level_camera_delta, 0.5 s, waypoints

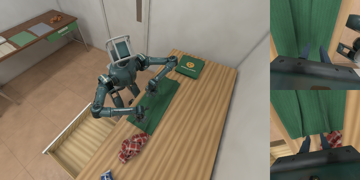R 7 1007 379, 0 100 0, 84 0 -54, 33. L 112 1009 632, -4 100 3, -75 -5 66, 33. Base. Camera 1902, -3 82 57, 100 4 0

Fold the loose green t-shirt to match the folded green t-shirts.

R527500538500496500500 L500500500500500500500 B515471485
